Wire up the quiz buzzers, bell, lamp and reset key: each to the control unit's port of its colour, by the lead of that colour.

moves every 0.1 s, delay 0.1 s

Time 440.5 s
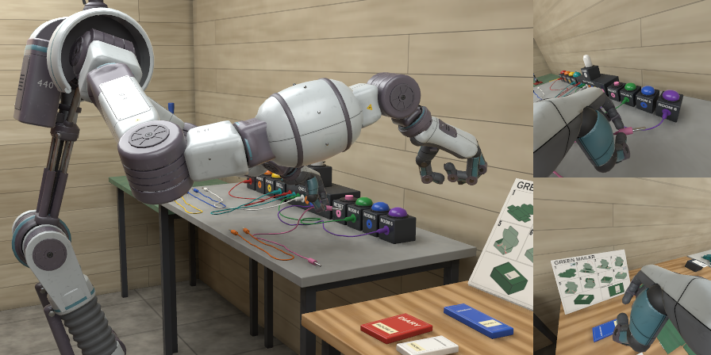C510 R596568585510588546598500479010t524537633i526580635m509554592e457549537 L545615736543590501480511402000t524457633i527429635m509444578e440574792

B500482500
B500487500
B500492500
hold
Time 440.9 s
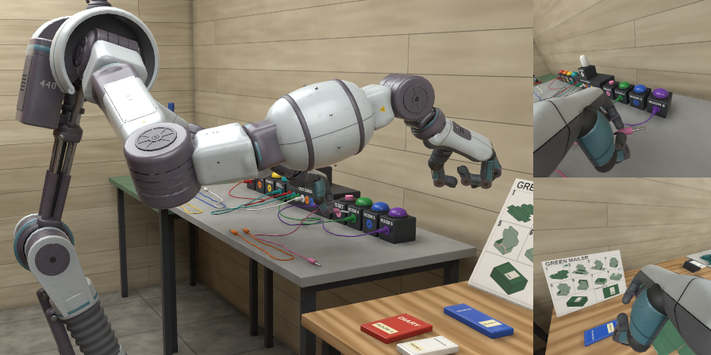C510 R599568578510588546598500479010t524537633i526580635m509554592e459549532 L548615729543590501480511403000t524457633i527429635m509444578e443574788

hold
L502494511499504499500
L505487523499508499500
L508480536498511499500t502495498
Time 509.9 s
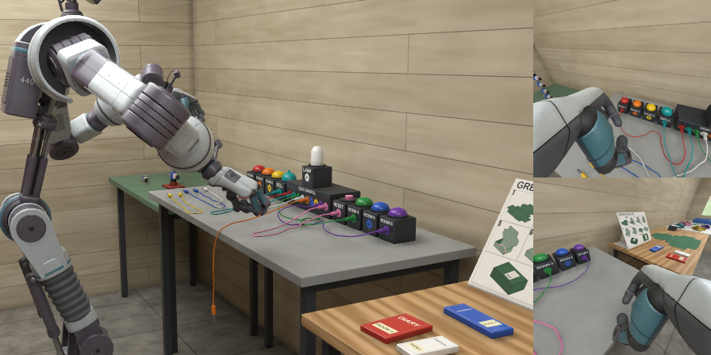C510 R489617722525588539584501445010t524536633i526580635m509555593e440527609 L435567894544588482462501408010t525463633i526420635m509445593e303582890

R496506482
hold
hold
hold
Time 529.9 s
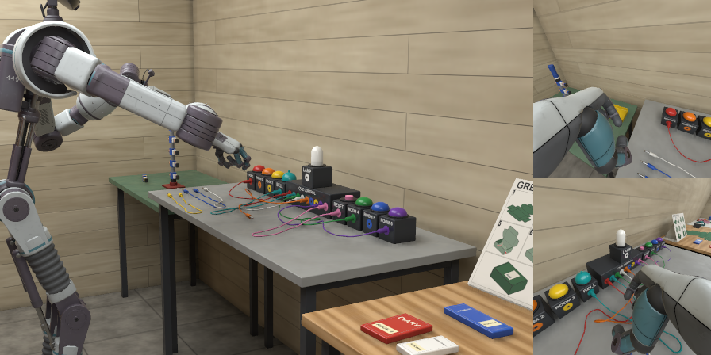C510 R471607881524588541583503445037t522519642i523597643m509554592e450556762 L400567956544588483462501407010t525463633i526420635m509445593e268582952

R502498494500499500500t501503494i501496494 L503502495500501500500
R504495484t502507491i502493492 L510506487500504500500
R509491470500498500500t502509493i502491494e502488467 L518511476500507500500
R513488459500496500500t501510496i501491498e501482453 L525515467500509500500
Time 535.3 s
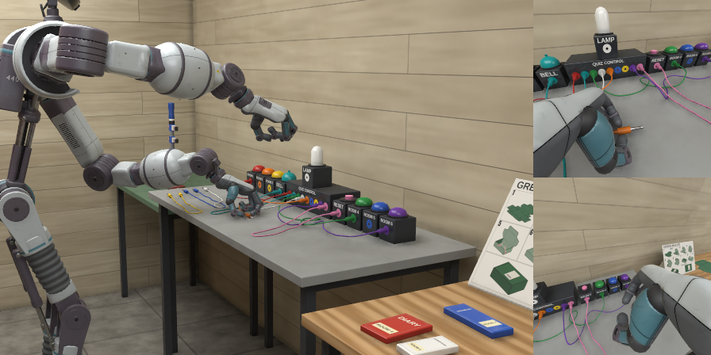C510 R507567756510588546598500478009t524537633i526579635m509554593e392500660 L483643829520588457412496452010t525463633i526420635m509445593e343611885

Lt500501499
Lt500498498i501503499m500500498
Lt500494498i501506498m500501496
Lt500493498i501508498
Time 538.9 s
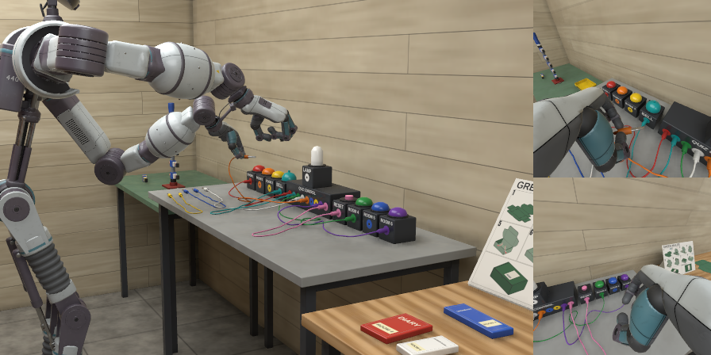C510 R507567756510588546598500478009t524537633i526579635m509554593e392500660 L477597883548588495499495400000t524456633i527429635m509444579e353605885

L493504547500480501500e504497504
L493509549500479501500e503498504
L492513549500479500500e502498505
L492520548499480500500e500499504
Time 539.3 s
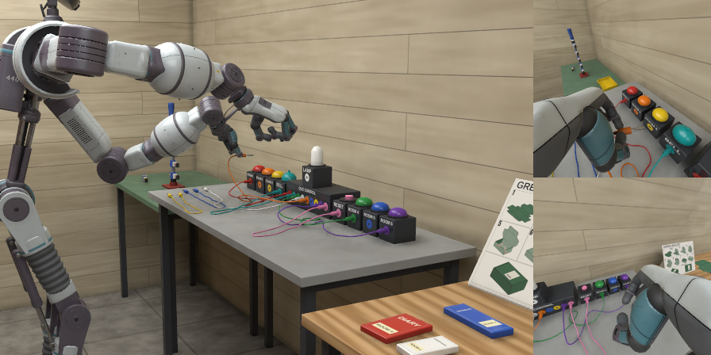C510 R507567756510588545598500478009t524537633i526579635m509554593e392500660 L474601904547588507527493404000t524456633i527429635m509444579e355604887

L493526547499480500500t501492497i501507497e500499503
L494535541499481501500t501491496i501508496
L496542534499484501500
L500543526500488501500i502509496
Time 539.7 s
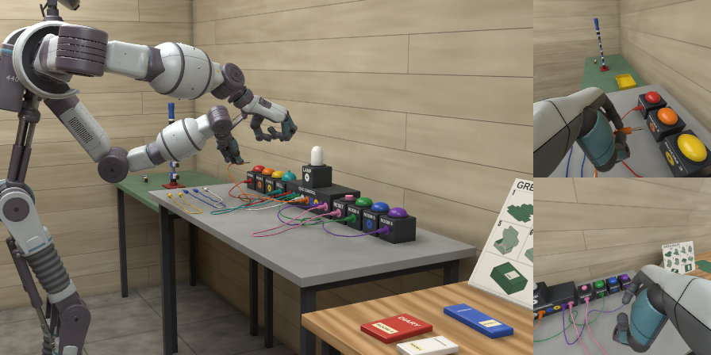C510 R507567756510588545598500478009t524537633i526579635m509554593e392500660 L471614921543589517551491415000t525456633i527429635m509444579e354604887

L504540521500491500500e502496508
L509535517500494500500e504492517
L512531515e506492513
L513527511e507495504
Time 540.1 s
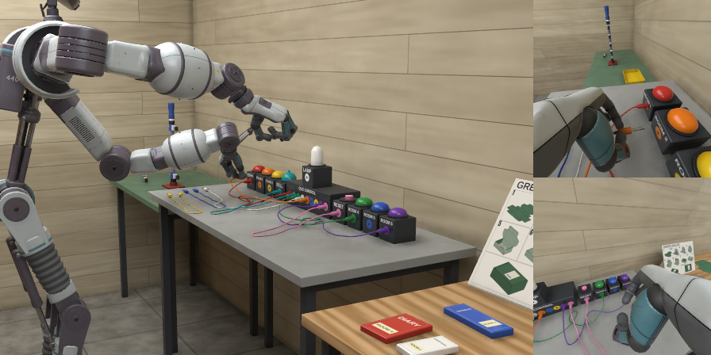C510 R507567756511588546598500478009t524537633i526579635m509554593e392500660 L474628929541589521559491420000t525456633i528429635m509444579e355603890

L511521508e507496500
L507511504
L503503501
Lt502492497i501507496
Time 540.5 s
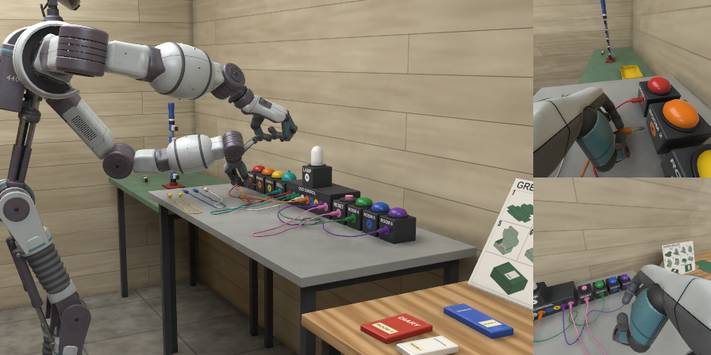C510 R507567756510588546598500478009t524537633i526579635m509554593e392500660 L477635932541589520559491420000t525456633i528429635m509444579e358601891

Lt501495498i500505497
Lt501496499i500504498
Lt501496498
hold
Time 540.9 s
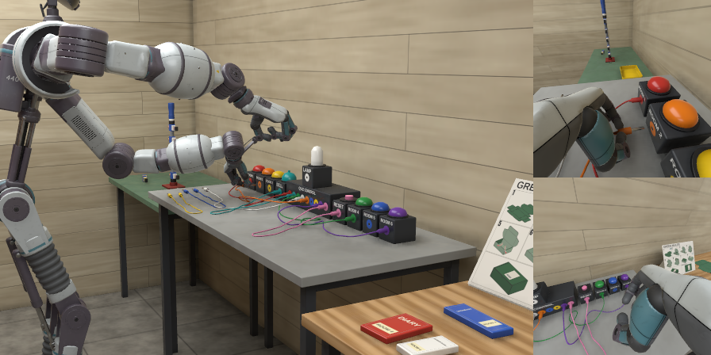C510 R507567756510588546598500478009t524537633i526579635m509554593e392500660 L477635932541589520559491420000t525457634i527429635m509444579e358601891

L503500501500502499500
L506501503501504499500
L507501504501504499500
L507501504500503499500
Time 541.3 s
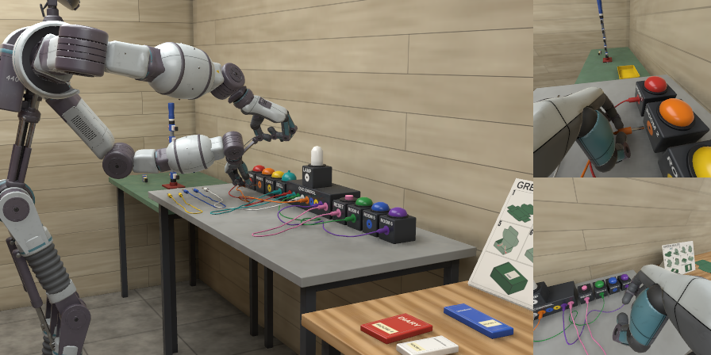C510 R507567756510588546598500478009t524537633i526579635m509554593e392500660 L479635932543588520556492417000t525457633i527429635m509444579e358601892

L507500503
L506500503
L504500501
hold
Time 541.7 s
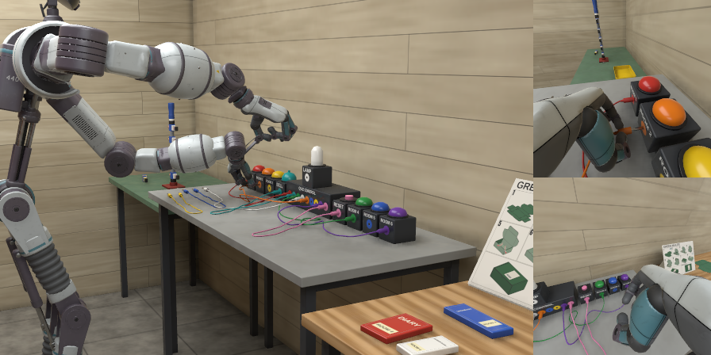C510 R507567756510588546598500478009t524537633i526579635m509554593e392500660 L482636934543588519555491417000t525457633i527429635m509444579e360599892

L500500500
hold
hold
hold
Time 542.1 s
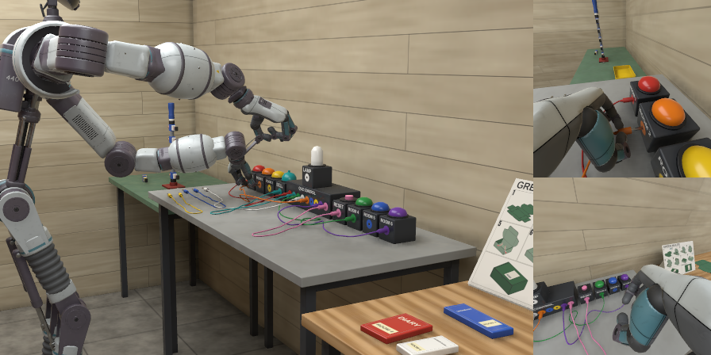C510 R507567756510588546598500478009t524537633i526579635m509554593e392500660 L482636933543588519555491417000t525457633i527429635m509444579e360599892

L504500502t500493497i501507497m500500501
L508500504t501489495i502510494
L510499505t501488495i502511494
L509500505t501491496i501508496
L506500504t501497499i501503499
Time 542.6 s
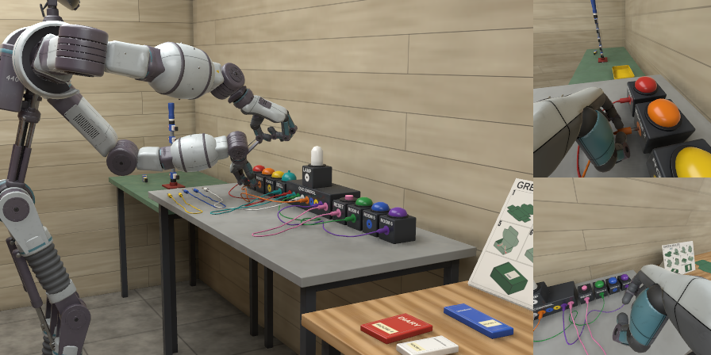C510 R507567756510588546598500478009t524537633i526579635m509554593e392500660 L485635935543588519555491417000t524456633i527429635m509444580e363597892

Lt501501500i500499500
Lt501501500
Lt501501500i500499500
Lt500502500i500499500
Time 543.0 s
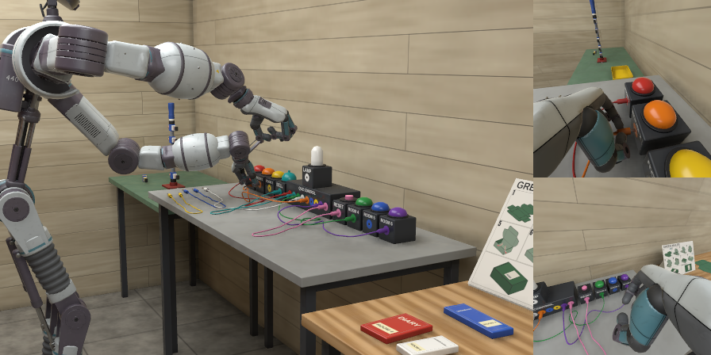C510 R507567756510588546598500478009t524537633i526579635m509554593e392500660 L486635936543588519555491417001t525457633i527428635m509444580e363597892

Lt500504500i499497500
Lt500508500i499492499m500501504
Lt500505500i499494500m500501508
Lt500502500m500501509
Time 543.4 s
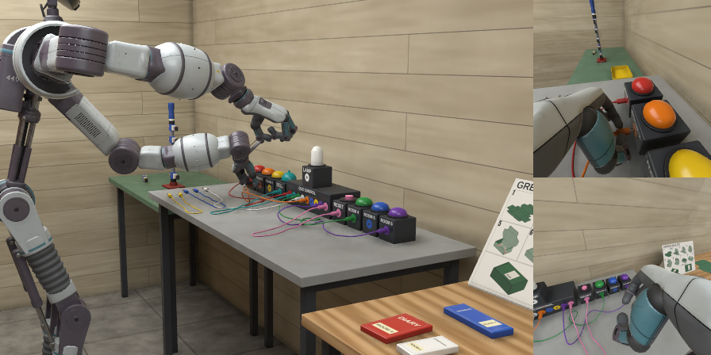C510 R507567756510588546598500478009t524537633i526579635m509554593e392500660 L486635936543588519555491417007t525462633i526424635m509445581e363597892

L499500499m500500507
L495502497m500500505
L490503496
L488504496m500500502
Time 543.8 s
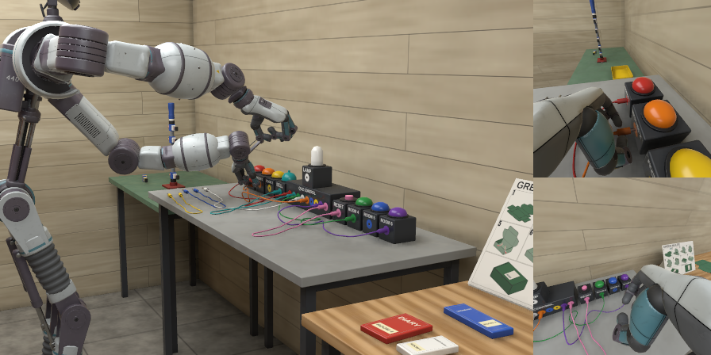C510 R507567756510588546598500478009t524537633i526579635m509554593e392500660 L485636935543588519555491417010t525464633i526420635m509446591e363597892

L489503496
L493502497
hold
L500500500
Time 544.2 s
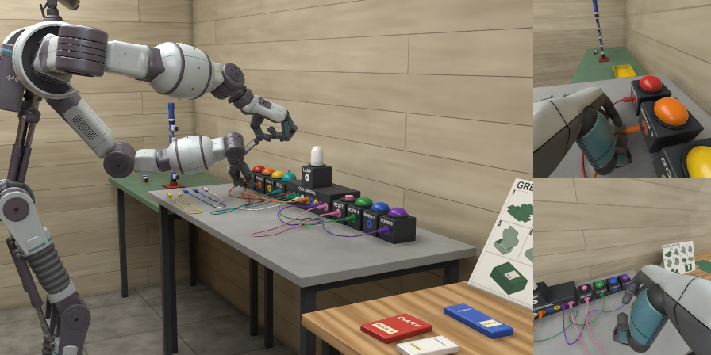C510 R507567756510588546598500478009t524537633i526579635m509554593e392500660 L481637934543588519555491417010t525464633i526420635m509446593e359600892

Lt499498500i500502500
Lt500495500i501505500
hold
Li501505500
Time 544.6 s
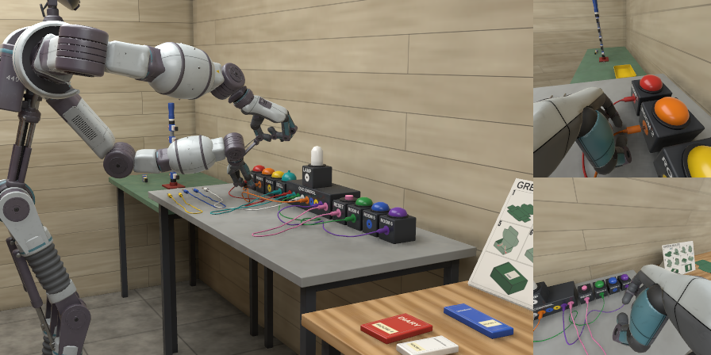C510 R507567756510588546598500478009t524537633i526579635m509554593e392500660 L481637934543588519555491417005t524461633i527424635m509446593e359600892

Lt499498500i500505500
Lt499498500i500505500
Lt500497500i501505500
Lt500496500i500505500
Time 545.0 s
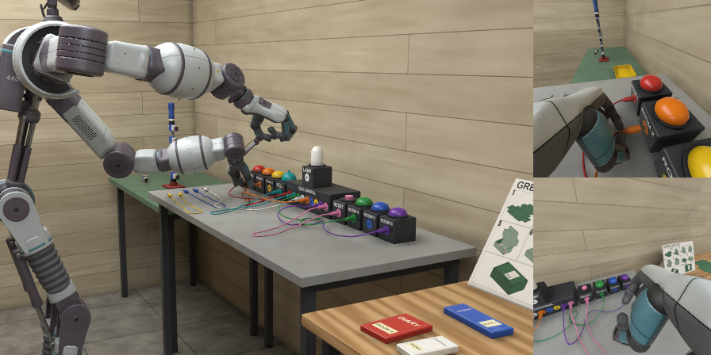C510 R507567756510588546598500478009t524537633i526579635m509554593e392500660 L481637934543588519555491417000t524458633i527430635m509446593e359600892

Lt500496500i500504500
Lt500496500i500505500
Lt500495500i501505499
Lt500495499
Lt501495497i501505497
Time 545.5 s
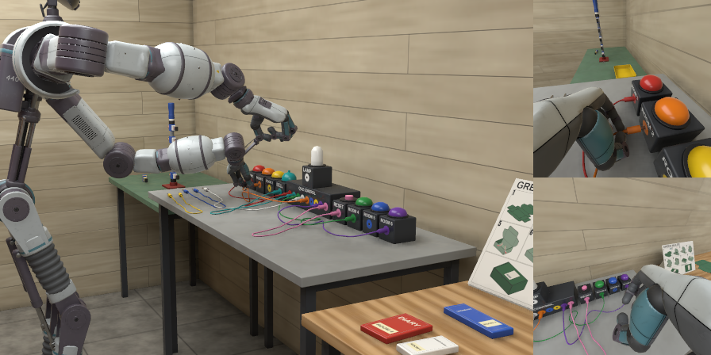C510 R507567756510588546598500478009t524537633i526579635m509554593e392500660 L481637934543588519555491417000t524454635i528434637m509446593e359600892

Lt502489494i502511493m500500496
L501501501t502487493i503513492
L504500502m500500496e503497504
L508500504t502487493i503512492m500500496e506494505
L511499506t502484492i503515491m500500496
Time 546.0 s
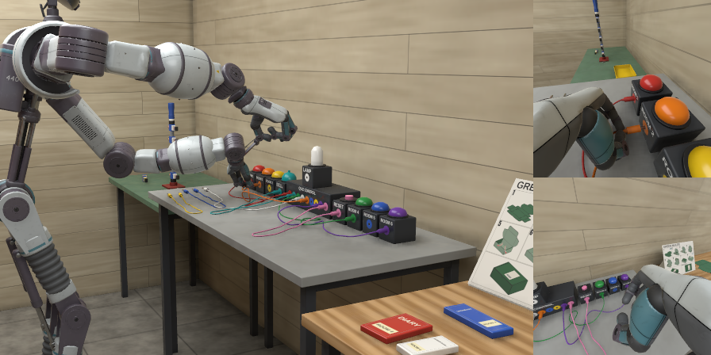C510 R507567756510588546598500478009t524537633i526579635m509554593e392500660 L481637934543588519555491417000t524453633i528436635m509445589e359600892

L512500506t503482490i504517489m500500496
L513500506t503480489i504519488m500500496
L512501506t504479487i505521485m500500496
L511500506t505477486i505523484m500500496
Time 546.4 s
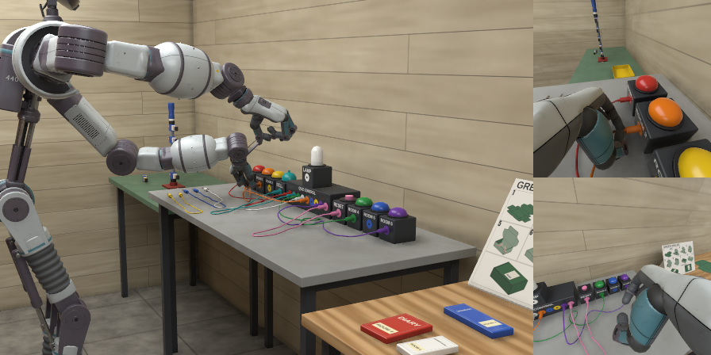C510 R507567756511588546598500478009t524537633i526579635m509554593e392500660 L484637935543588519555491417000t522451632i528436635m509445583e362598893

L510500506m500499497
Lm500499498
hold
hold
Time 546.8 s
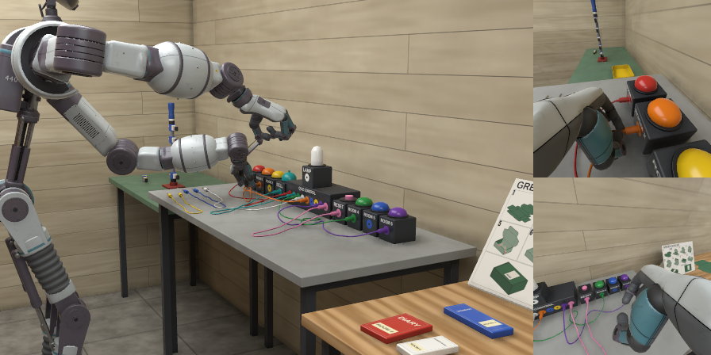C510 R506567756511588546598499478009t524537633i526579635m509554593e392500660 L484637935544588519555491417000t521450631i528436634m509444579e362598893

hold
L504500502
L500500500
L500500499
L500500499i505522484
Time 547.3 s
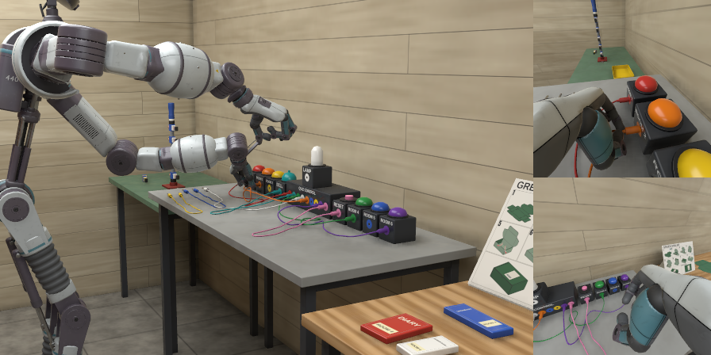C510 R507567756511588546598500478009t524537633i526579635m509554593e392500660 L484637935544588519555491417000t521450631i528436635m509444579e361598893

Lt506486492i503514490m500501503
Lt504501499i500497498m500500507
Lt503512503i498486501m500501512
Lt503514503i498484501m500501510
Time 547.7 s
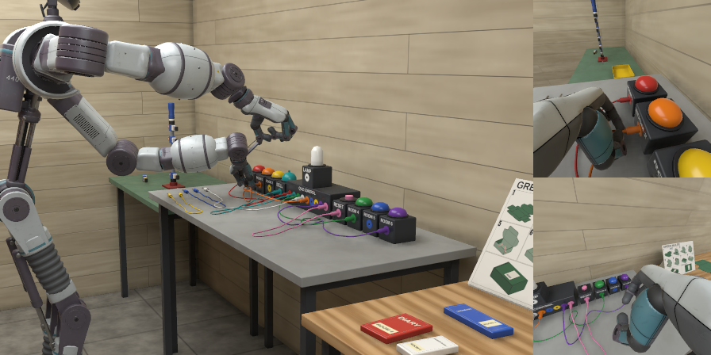C510 R507567756510588545598500478009t524537633i526579635m509554593e392500660 L484637935543588519555491417000t522452631i528433634m509445584e361598892

Lt502512502i498486501m499500506
Lt500504500i499495500
Li500500501m500500501
L500499500i500502500
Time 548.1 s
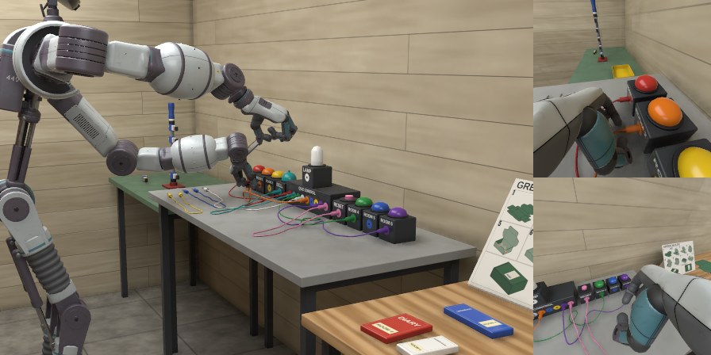C510 R507567756510588546598500478009t524537633i526579635m509554593e392500660 L484637935543588519555491417012t524464634i526419635m508445592e361598892

L498493499t500499500
L494485498
L490481496501500500500
L485481493
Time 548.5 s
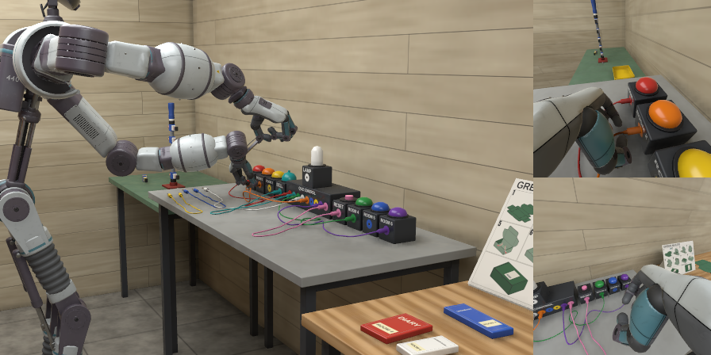C510 R507567756510588546598500478009t524537633i526579635m509554593e392500660 L483634935543588519555491417010t524463633i526420635m509446593e360599893

L480481489501500501500e486509503
L477481488501500501500e484509503
L480484489501500501500e487508501
L485489492e491505500
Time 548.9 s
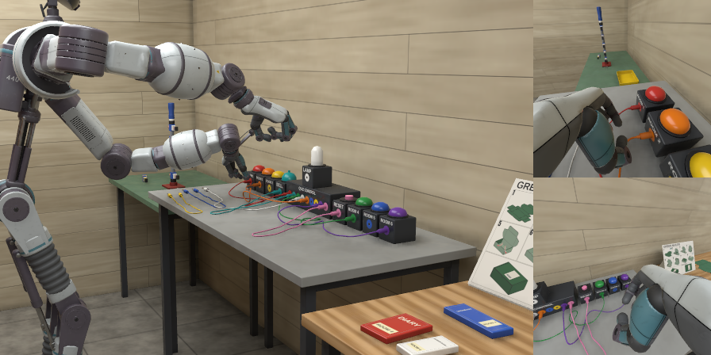C510 R507567756510588546598500478009t524537633i526579635m509554593e392500660 L475626931543588520555493417010t524463633i526420635m509446593e355602893

L492496495
hold
hold
hold
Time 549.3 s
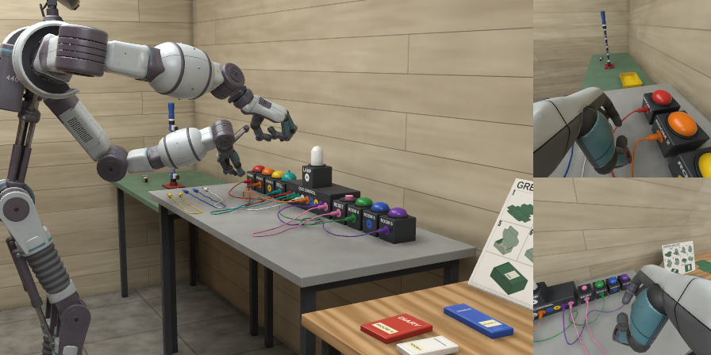C510 R507567756510588546598500478009t524537633i526579635m509554593e392500660 L471623929543588521554493416010t524463633i526420635m509446593e352604893

L492494506501502500500
L483488513501505500500
L472482521500509500500
L466478526500511500500e463508532
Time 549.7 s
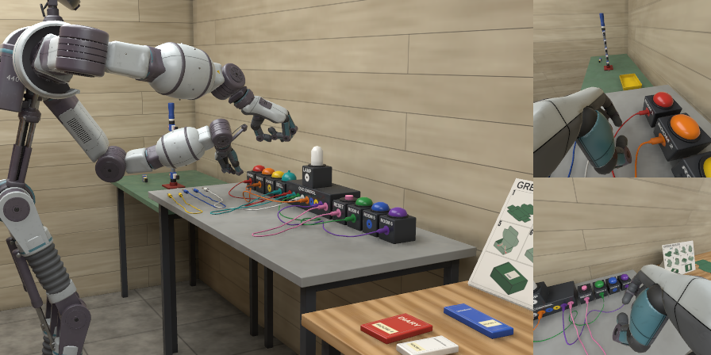C510 R507567756510588546598500478009t524537633i526579635m509554593e392500660 L466620932543588519551494414010t524463633i526420635m509446593e345606898

L462476529501512501500e459506536
L461476529501512501500e458503535
L462475529500512500500e458500534
L462475529500512500500e457498533
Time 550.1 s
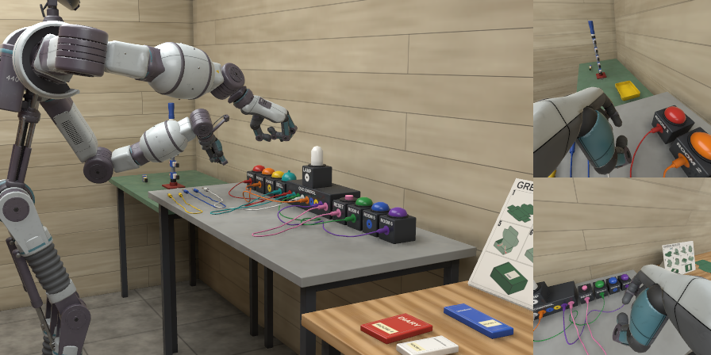C510 R507567756510588546598500478009t524537633i526579635m509554593e392500660 L453612942545588513537495407010t524463633i526420635m509446593e332608909

L462476529501512501500e457496532
L461475529501512500500e456493532
L461476529500512500500e455491531
L462476529500513500500e455489530
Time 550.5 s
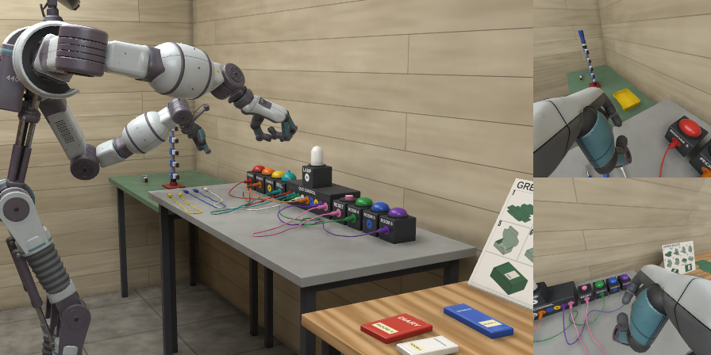C510 R507567756510588546598500478009t524537633i526579635m509554593e392500660 L435600955547588505518496402010t524463633i526420635m509446593e309605926

L462475530501513500500e455486528
L462475529501512500500e454484527
L462475529500512500500e454481525
L462476529500512500500e454479523
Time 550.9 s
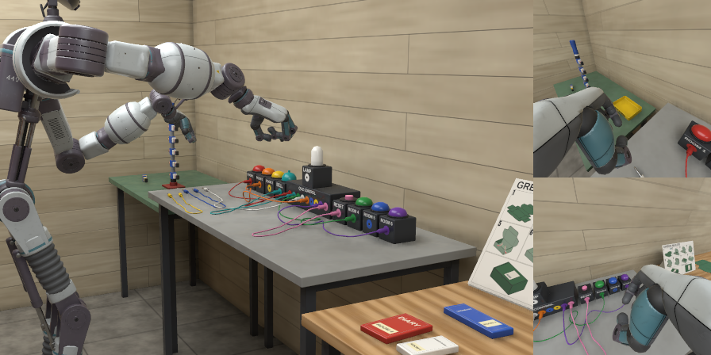C510 R507567756510588546598500478009t524537633i526579635m509554593e392500660 L419590966547588498500498400010t524463633i526420635m509446593e290599937

L462475529501512500500
L461476529501512500500
L461476529500512500500
L462475529500512500500
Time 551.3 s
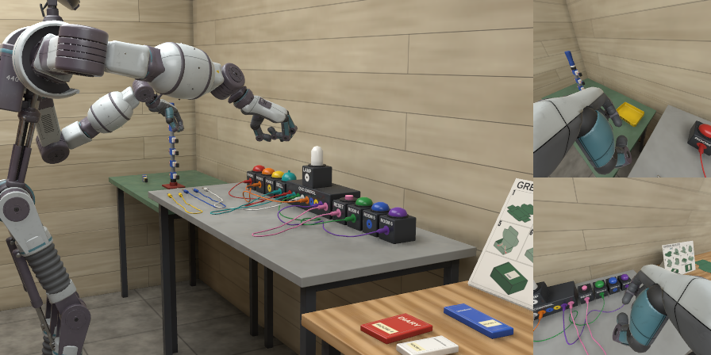C510 R507567756510588546598500478009t524537633i526579635m509554593e392500660 L404581977546588492485499401010t524463633i526420635m509446593e275592943

L464476528501512500500
L466478526501511500500
L472482521500509500500
L480487515500506500500
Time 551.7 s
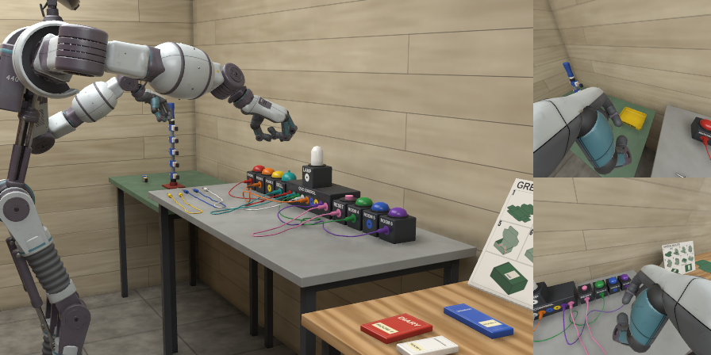C510 R507567756510588546598500478009t524537633i526579635m509554593e392500660 L387570989544588484466500406010t524463633i526420635m509446593e257581948

L491494508500503500500
L498498503500501500500
L500500500
L500500500
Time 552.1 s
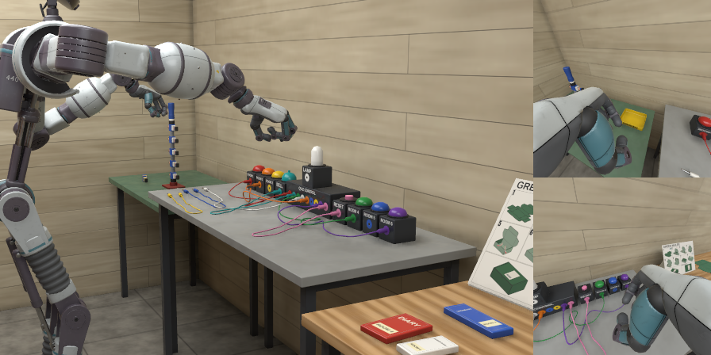C510 R507567756510588546598500478009t524537633i526579635m509554593e392500660 L384568992544588482462500407010t524463633i526420635m509446593e255580948

hold
hold
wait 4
R500501502
R500503505500499500500
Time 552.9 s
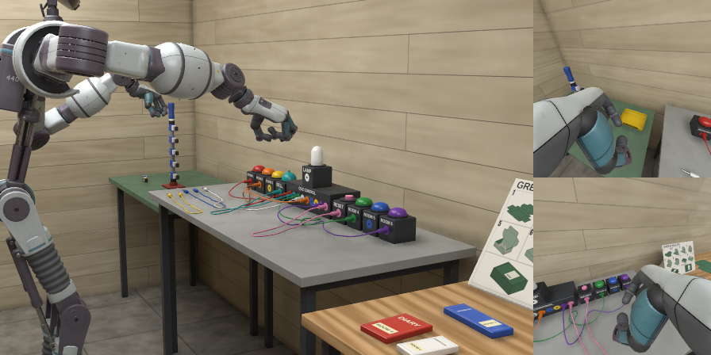C510 R507567756510588546598500478009t524537633i526579635m509554593e392500660 L384568992544588482462500407010t524463633i526420635m509446593e255580948

R500506508499498501500 L500500501
R500508511498498501500
R500510515498497500500
R499512519498497500500
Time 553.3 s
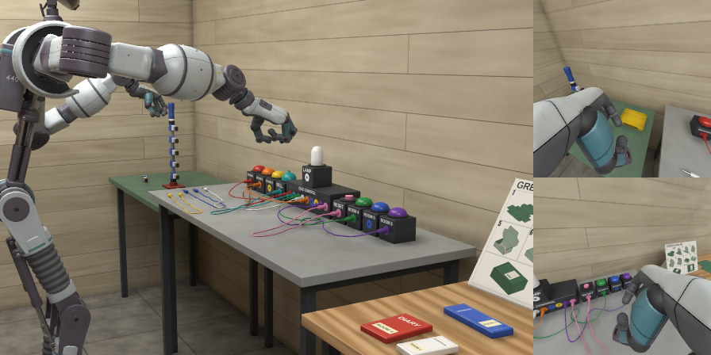C510 R507569759509589545598500480009t524537633i526579635m509554593e394501661 L384568992544588482462500407010t524463633i526420635m509446593e255580948

R498514522497496501500
R498516525496495501500
R497518527496495501500
R496520531496495501500
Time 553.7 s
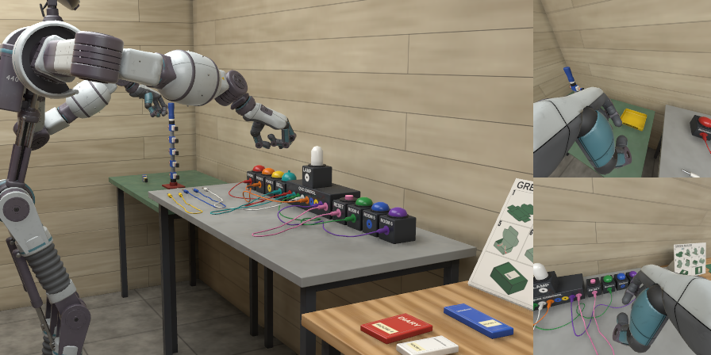C510 R506575767506591541599500486009t524537633i526579635m509554593e401504664 L383568992544588482462500407010t524463633i526420635m509446593e255580948

R495521534497494500500
R494523537496494500500
R491525538496494500500
R489526541496493500500e524525520
